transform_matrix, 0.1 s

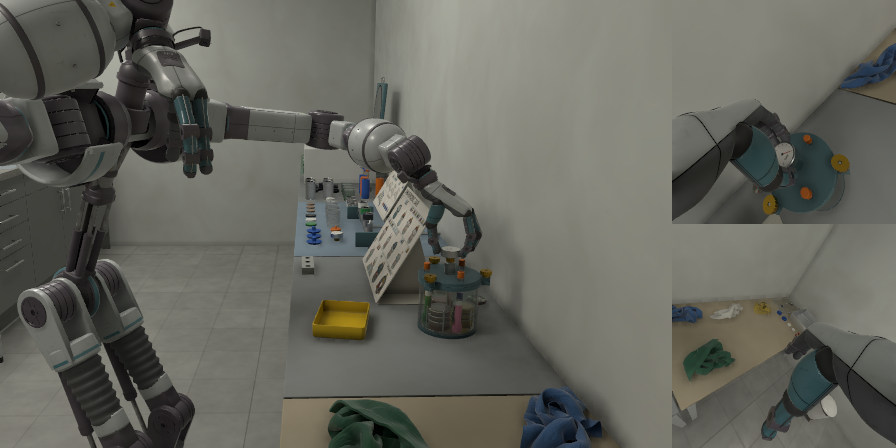R 460 -387 1298, -1 1 -100, 75 -67 -1, 119, tips 21 -14 152, 30 130 154, 6 130 155. L 802 255 1012, 0 -1 -100, -100 -4 0, 45, tips 23 -26 153, 34 -91 154, 9 -93 154. Base. Camera 953 -1176 1417, -29 93 -24, 95 30 1
right matrix: 0.665 0.747 -0.006 0.460 0.747 -0.665 0.006 -0.387 0.001 -0.008 -1.000 1.298; gripper: 0.119; thumb: 0.021 -0.014 0.152; index: 0.030 0.130 0.154; middle: 0.006 0.130 0.155
left matrix: 0.036 -0.999 0.001 0.802 -0.999 -0.036 -0.007 0.255 0.007 -0.001 -1.000 1.012; gripper: 0.045; thumb: 0.023 -0.026 0.153; index: 0.034 -0.091 0.154; middle: 0.009 -0.093 0.154
base: 0.000 0.000 0.000

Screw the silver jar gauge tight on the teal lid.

right matrix: 0.665 0.747 -0.006 0.460 0.747 -0.665 0.006 -0.387 0.000 -0.008 -1.000 1.298
left matrix: 0.501 -0.866 0.004 0.803 -0.866 -0.501 -0.006 0.255 0.007 -0.001 -1.000 1.011; gripper: 0.047; thumb: 0.023 -0.025 0.153; index: 0.034 -0.092 0.154; middle: 0.009 -0.095 0.154
